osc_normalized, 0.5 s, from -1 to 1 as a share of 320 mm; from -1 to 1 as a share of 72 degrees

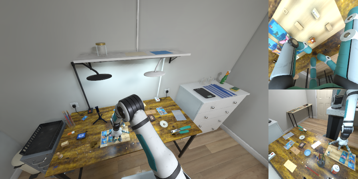R 511 248 64, -5 5 -100, -100 2 5, 24, tips 0 -20 131, 113 -37 129, 12 16 131, -12 16 132, -109 -36 132. Base. Camera 29 171 943, 82 -15 -56, -18 -98 0

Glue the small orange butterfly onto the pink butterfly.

[-0.013, -0.018, -0.008, 0.005, -0.002, 0.008, 0.71, 0.000, -0.010, 0.011, 0.008, -0.002, -0.008, 0.006, 0.011, 0.011, -0.008, 0.011, 0.011, -0.007, -0.001, -0.006, 0.000, 0.000, 0.000]
